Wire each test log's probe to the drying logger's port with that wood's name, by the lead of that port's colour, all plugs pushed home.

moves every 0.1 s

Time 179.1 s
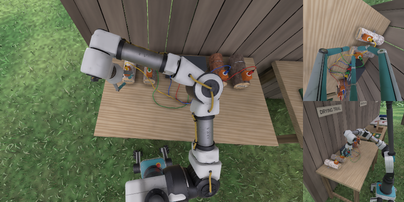C569 R462646337509592538522461589032t500477700i519511699m481511699e543595299

hold
hold
hold
hold
hold
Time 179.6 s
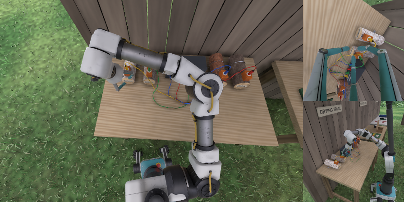C569 R462646337509592538521461590032t500477700i519511699m481511699e543595298

hold
hold
hold
hold
hold
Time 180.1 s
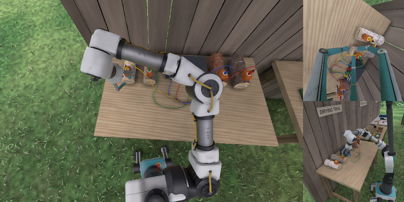C569 R462646337509592538521461590032t500477700i519511699m481511699e543595298

done
